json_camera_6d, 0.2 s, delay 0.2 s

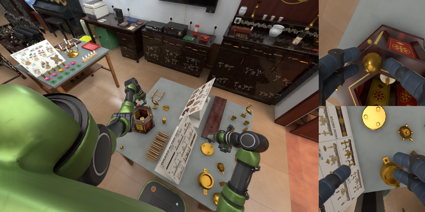R 315 213 684, 10 48 87, 84 43 -34, 53, tips 0 -36 145, 12 35 146, -12 34 146. L -174 -11 1057, -21 59 78, 98 15 15, 30, tips 0 24 145, 12 -23 146, -12 -23 147. Base. Head 28 53. Camera 1820, 0 -60 -80
{"right": {"position": [0.315, 0.213, 0.684], "rotation": [0.540, -0.760, 0.363, 0.836, 0.434, -0.335], "gripper": 0.053, "thumb": [0.000, -0.036, 0.145], "index": [0.012, 0.035, 0.146], "middle": [-0.012, 0.034, 0.146]}, "left": {"position": [-0.174, -0.011, 1.057], "rotation": [0.032, -0.792, 0.610, 0.977, 0.153, 0.147], "gripper": 0.030, "thumb": [0.000, 0.024, 0.145], "index": [0.012, -0.023, 0.146], "middle": [-0.012, -0.023, 0.147]}, "base": [0.000, 0.000, 0.000], "head": [0.488, 0.919]}

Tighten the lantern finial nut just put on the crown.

{"right": {"position": [0.315, 0.213, 0.684], "rotation": [0.540, -0.760, 0.363, 0.836, 0.434, -0.335], "gripper": 0.053, "thumb": [0.000, -0.036, 0.145], "index": [0.012, 0.035, 0.147], "middle": [-0.012, 0.035, 0.146]}, "left": {"position": [-0.175, -0.012, 1.058], "rotation": [-0.859, -0.406, 0.311, 0.503, -0.557, 0.661], "gripper": 0.030, "thumb": [0.000, 0.024, 0.145], "index": [0.012, -0.023, 0.146], "middle": [-0.012, -0.023, 0.147]}, "base": [0.000, 0.000, 0.000], "head": [0.487, 0.919]}
